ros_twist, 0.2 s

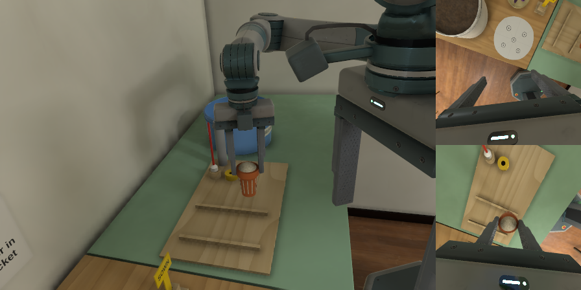R 591 -173 155, 0 0 -100, -98 21 0, 54. L 558 241 316, 0 0 -100, 0 -100 0, 128. Base. Camera 749 455 574, -13 -87 -47, -97 20 -10

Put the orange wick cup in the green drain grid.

right_twist: {linear: {x: -0.054, y: -0.213, z: 0.081}, angular: {x: -0.01, y: 0.02, z: 0.40}}
right_gripper: {position: 0.044}
left_twist: {linear: {x: 0.000, y: -0.002, z: 0.000}, angular: {x: 0.00, y: 0.00, z: 0.00}}
left_gripper: {position: 0.128}
cmd_vel: {linear: {x: 0.000, y: 0.000}, angular: {z: 0.00}}
